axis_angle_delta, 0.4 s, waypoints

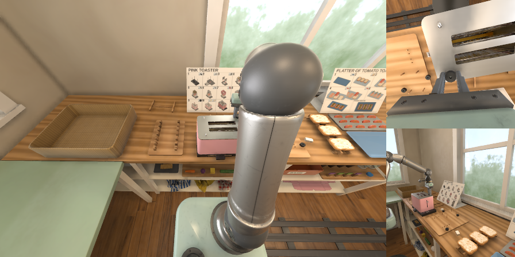R 487 -86 1011, -1 0 -100, 9 100 0, 26. Base. Camera 9 150 1481, 64 0 -77, 0 -100 0

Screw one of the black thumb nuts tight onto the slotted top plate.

position: 0.0 0.0 0.1; rotation: 0.00 0.00 1.00 23.6; gripper: 4.1
base: 0.0 -0.1 0.0
